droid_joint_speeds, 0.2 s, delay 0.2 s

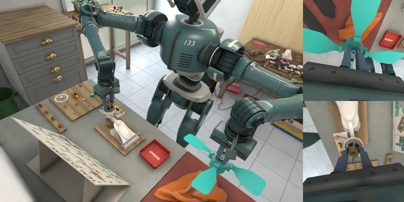R joints 106 34 -115 108 -82 71 155, 425 -126 970, 0 1 -100, 100 8 0, 31. L joints 116 81 -105 107 -82 100 -152, 387 415 1076, 0 -1 -100, 2 -100 1, 13. Torso joints 430. Base. Camera 821 459 1615, -58 -47 -67, -68 73 7

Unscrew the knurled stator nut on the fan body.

[0.00, 0.00, 0.01, 0.00, 0.00, 0.01, -0.08, 1.00, 0.00, 0.00, 0.00, 0.00, 0.00, 0.00, 0.00, 1.00, 0.000, 0.000, 0.000, 0.00]
